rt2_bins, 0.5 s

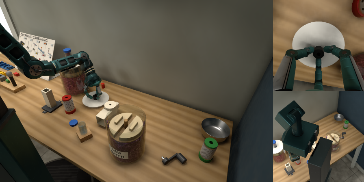R 313 -310 37, 0 1 -100, 68 74 0, 33, tips 0 -23 152, 22 13 153, -22 13 153. Base. Camera -533 -532 671, 81 -3 -58, -4 -100 0

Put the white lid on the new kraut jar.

0 128 128 124 128 128 128 237 128 140 123 115 121 121 142 120 121 128 128 128
